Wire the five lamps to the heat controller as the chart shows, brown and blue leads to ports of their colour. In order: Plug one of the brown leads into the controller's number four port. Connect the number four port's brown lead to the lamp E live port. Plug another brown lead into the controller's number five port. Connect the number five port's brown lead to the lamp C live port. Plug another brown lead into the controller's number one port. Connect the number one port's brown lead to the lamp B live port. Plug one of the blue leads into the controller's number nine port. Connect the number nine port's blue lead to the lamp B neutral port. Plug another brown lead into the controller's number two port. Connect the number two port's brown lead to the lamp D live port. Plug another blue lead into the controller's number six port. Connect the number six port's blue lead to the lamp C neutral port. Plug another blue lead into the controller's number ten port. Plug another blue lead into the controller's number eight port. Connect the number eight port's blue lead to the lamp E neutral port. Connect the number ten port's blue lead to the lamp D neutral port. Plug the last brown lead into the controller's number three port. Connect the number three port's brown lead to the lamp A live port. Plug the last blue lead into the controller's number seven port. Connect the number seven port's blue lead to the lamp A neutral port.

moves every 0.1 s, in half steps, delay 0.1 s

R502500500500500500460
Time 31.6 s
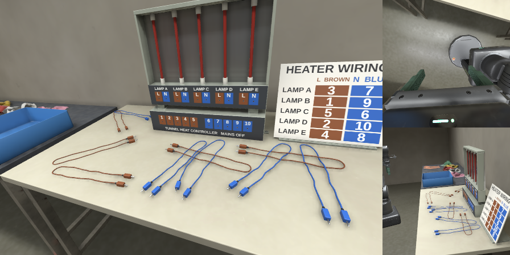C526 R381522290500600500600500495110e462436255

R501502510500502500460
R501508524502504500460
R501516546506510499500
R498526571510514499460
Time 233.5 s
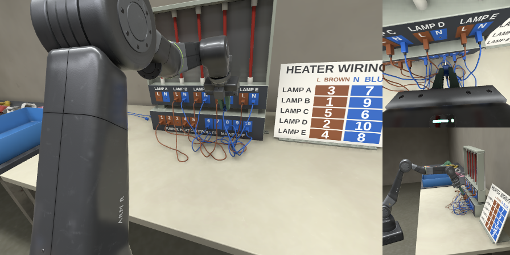C526 R527564418516590540593500462012e475495314

R504498514
R503498508500498500500
hold
R500498500
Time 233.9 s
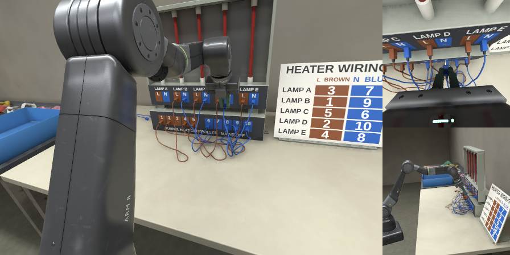C526 R528563421515590541594500465012e475496316

hold
hold
hold
hold
R511494492500504500500
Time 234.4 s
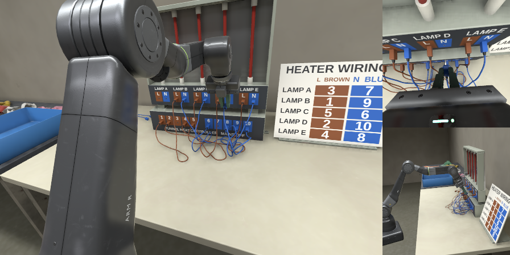C526 R528563421515590541594500465012e476496316

R526486484498508500500
R547476473498514500500
R563470463496522501500
R580468454496528503500
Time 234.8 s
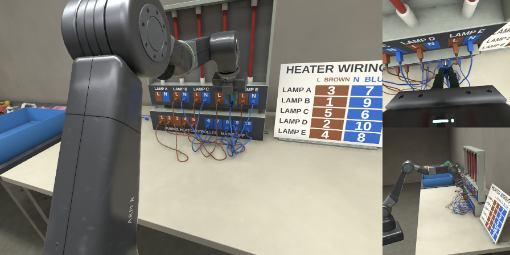C526 R538559416519591537589500455012e479496315

R592474451496530503500
R598494448496530503500
R594516448496530503500
R592538451494532503500
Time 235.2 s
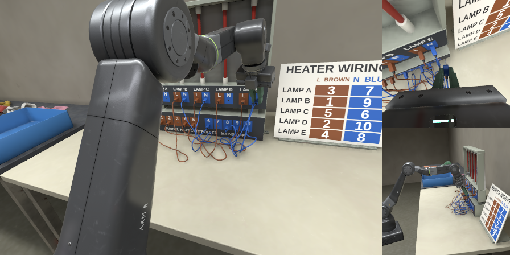C526 R557557406524592531578501438012e485498315

R590552451494532503500
R590558451496532503500
R590558449498532502500
R590558449496530503500
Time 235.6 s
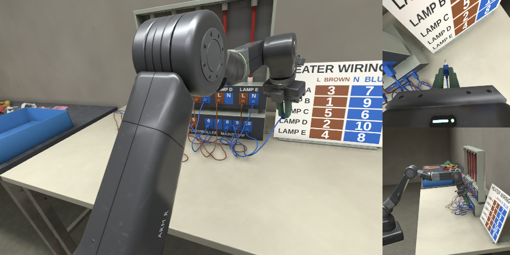C526 R578569395527594521561500420012e496504317

R592554449497530505500
R592552451499532504500
R590552451499532504500
R575558457497530505500
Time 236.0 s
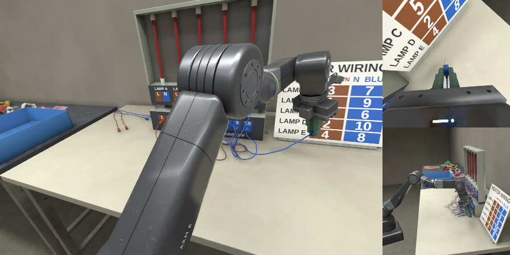C526 R601583383527595511537500407012e512517320

R558566466498528502500
R533566477498522502500
R512558486500518502500
R495542493500512500500
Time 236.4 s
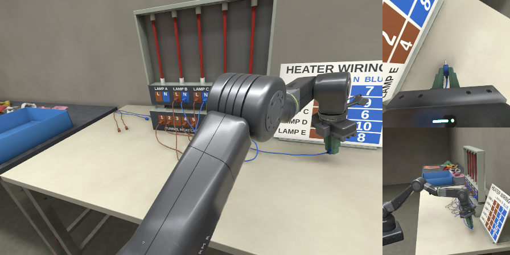C526 R610597378526596505521500402012e519525321

R487528496500506500500
R490514497
R493508497500500500515
hold
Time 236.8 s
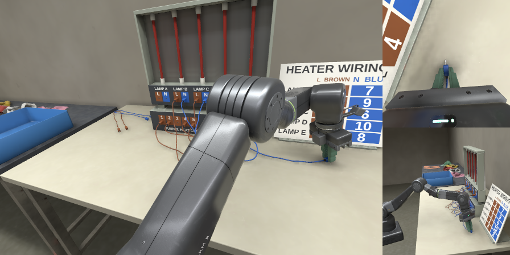C526 R608603377527596504516500401012e519526322

R496500499
hold
hold
hold
